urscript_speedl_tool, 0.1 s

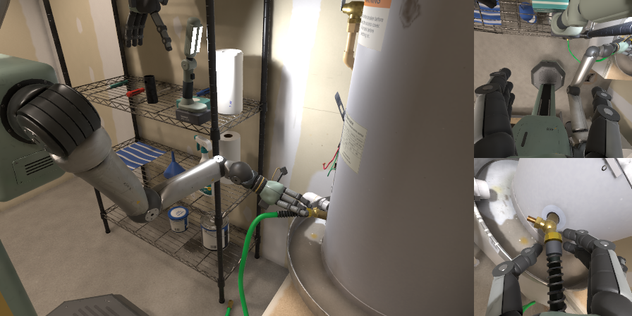R 207 630 791, 85 45 -28, 11 -66 -74, 33, tips 0 -26 144, 23 25 146, 0 24 146, -23 101 130. L -265 141 990, 0 100 0, 83 0 -55, 126, tips 0 76 145, 23 -74 147, 0 -74 147, -23 -74 147. Camera 1355, 0 48 88, 100 0 0

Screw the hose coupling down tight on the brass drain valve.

speedl(in_tool([0.000, 0.000, 0.000, 0.00, 0.00, 0.00]), a=5) # right
rq_move(218) # right
set_thumb([0.000, 0.009, 0.004]) # right
set_index([0.000, 0.000, 0.000]) # right
set_middle([0.000, 0.000, 0.000]) # right
set_ring([0.000, 0.000, 0.000]) # right
speedl(in_tool([0.000, 0.000, 0.000, 0.00, 0.00, 0.00]), a=5) # left
rq_move(0) # left
set_thumb([0.000, 0.000, 0.000]) # left
set_index([0.000, 0.000, 0.000]) # left
set_middle([0.000, 0.000, 0.000]) # left
set_ring([0.000, 0.000, 0.000]) # left
